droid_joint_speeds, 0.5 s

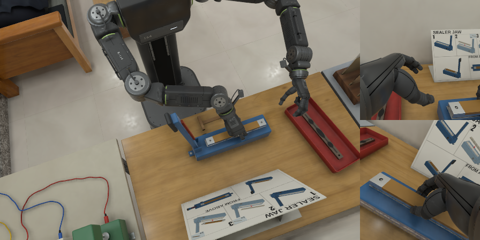R joints 77 -3 -89 64 -134 59 -97, 605 156 84, -1 31 -95, 100 0 -1, 24, tips 13 21 105, 19 57 105, 5 57 105, -9 34 51, -18 32 47. L joints 61 72 -68 91 100 -18 26, 619 334 171, 34 -64 -69, -94 -22 -26, 60, tips 13 -3 104, 20 -75 105, 5 -76 105, -8 -34 55, -18 -33 50. Torso joints 648. Base. Camera 902 -135 1068, -40 7 -91, 35 93 -8

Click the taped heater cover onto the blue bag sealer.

[-0.23, 0.26, 0.14, 0.22, -0.17, -0.49, 0.26, 0.89, 0.003, 0.020, -0.009, -0.002, -0.010, -0.003, -0.001, -0.010, -0.004, 0.000, 0.000, -0.009, 0.000, -0.001, -0.007, 0.00, 0.00, 0.00, 0.00, 0.01, 0.00, -0.01, 0.26, 0.000, 0.000, 0.000, 0.000, 0.000, 0.000, 0.000, 0.000, 0.000, 0.000, 0.000, 0.000, 0.000, 0.000, 0.000, 0.000, 0.000, 0.000, 0.000]
